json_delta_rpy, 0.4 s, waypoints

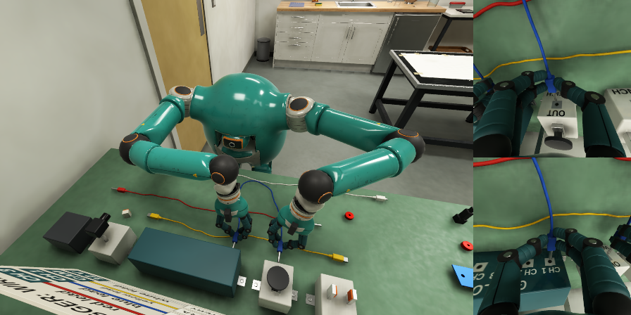R 506 93 903, 14 13 -98, -10 99 12, 7, tips 0 -14 145, 12 9 146, -12 11 147. L 506 227 901, 13 -18 -98, 26 96 -14, 8, tips 0 10 143, 12 -15 144, -12 -14 147. Base. Camera 802 188 1499, -70 -20 -68, -24 97 -3

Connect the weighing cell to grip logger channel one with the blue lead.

{"right": {"position": {"x": 20.0, "y": -0.9, "z": -0.3}, "grip": 0.00, "thumb": {"thumb_x": 0.0, "thumb_y": 17.3, "thumb_z": -8.1}, "index": {"index_x": 0.0, "index_y": -13.1, "index_z": -6.0}, "middle": {"middle_x": 0.0, "middle_y": -16.0, "middle_z": -7.0}}, "left": {"position": {"x": 21.6, "y": -0.7, "z": 1.0}, "grip": 0.00, "thumb": {"thumb_x": 0.0, "thumb_y": -14.3, "thumb_z": -7.2}, "index": {"index_x": 0.0, "index_y": 7.5, "index_z": -2.5}, "middle": {"middle_x": 0.0, "middle_y": 17.1, "middle_z": -7.1}}, "base": {"forward": 0.1, "left": 0.0, "turn_left": 0.0}}
